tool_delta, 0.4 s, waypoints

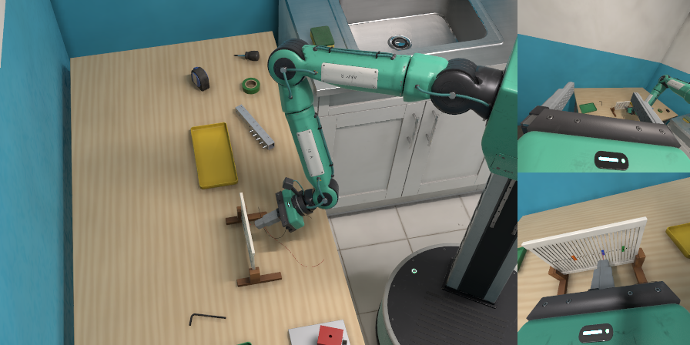R -22 1565 1026, -86 50 -14, -16 0 99, 0. L 488 1031 509, -97 7 24, 23 -7 97, 110. Camera 1655, -1 79 61, 100 2 0

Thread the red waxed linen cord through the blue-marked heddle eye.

R499499503500500500500 L500500500500500500500
